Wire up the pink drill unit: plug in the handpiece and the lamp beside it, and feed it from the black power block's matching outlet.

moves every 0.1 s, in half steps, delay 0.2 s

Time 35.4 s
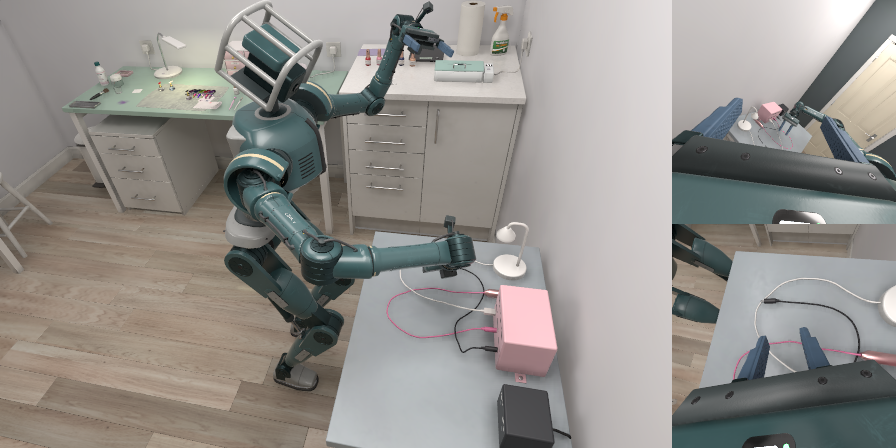C540 R549714460480580557594500533044e486662416 L565617574531507405410469468110e521683638

R497508555498434499500
R498508553498434499500
R500508552499434502500
R500512547499434502500e554500582
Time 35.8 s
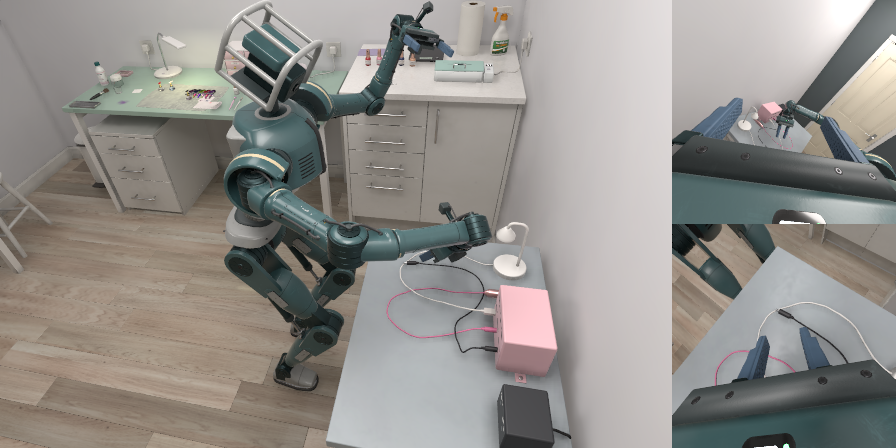C540 R549715471457580542569499573044e500663429 L565617574531507405410469468110e521683638

R499518542498434499500e545496577
R496528529498436499500
R493540520500442500500
R494544508500456500500
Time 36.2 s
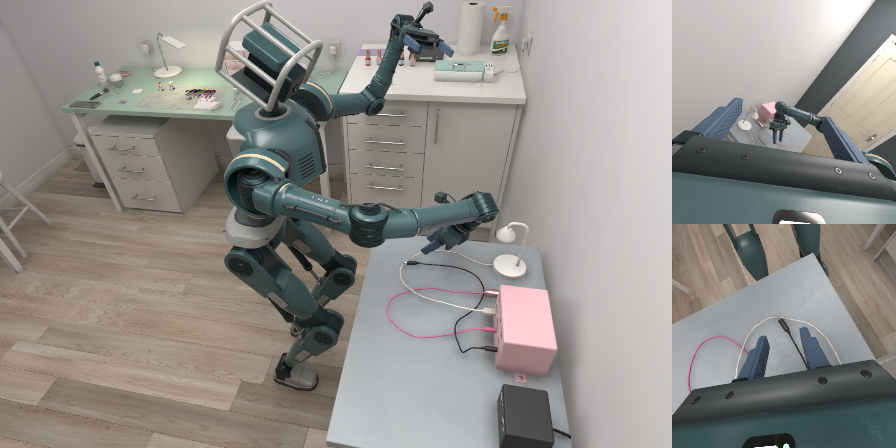C540 R548718479443580520533500594044e510663445 L565617575531507405410469468110e521682638

R497534500500470500500
R497520498500484500500
hold
hold
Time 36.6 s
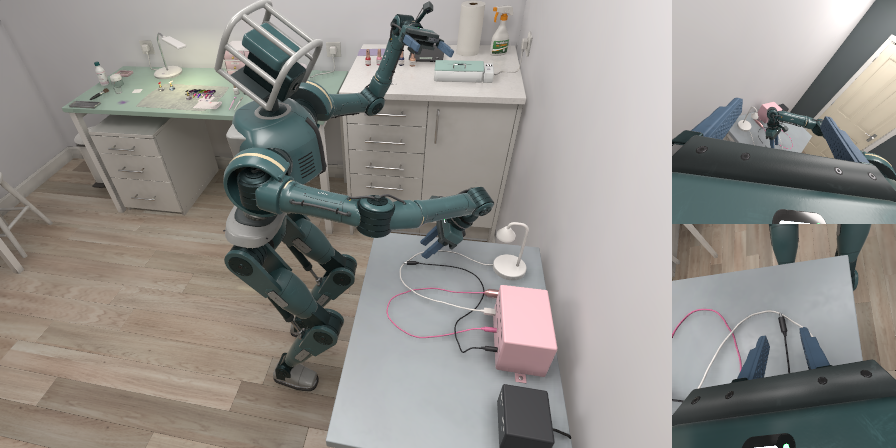C540 R547726481440580503504500600044e512666452 L565617574531507405410469468110e521683638

hold
R490514500500502500477
R478530499
R471542499
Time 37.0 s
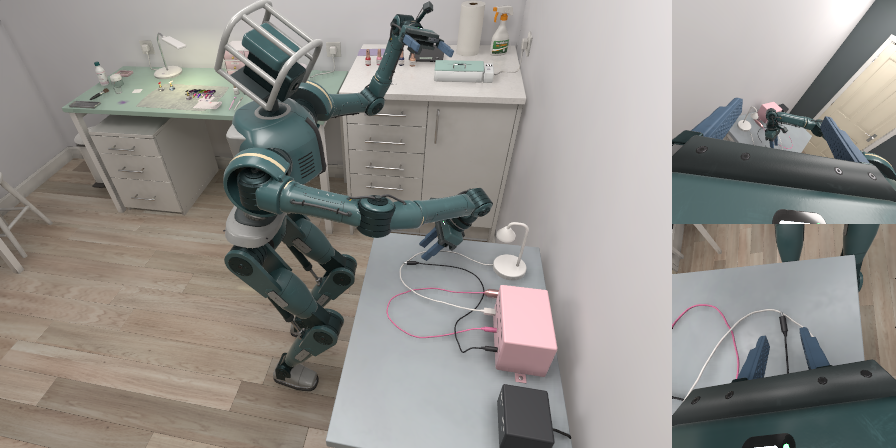C540 R546727481440580503504500600042e512667451 L565617575531507405410469468110e521683638

R470542500498502499500
R472538502
R477530498500502500500
R487518501
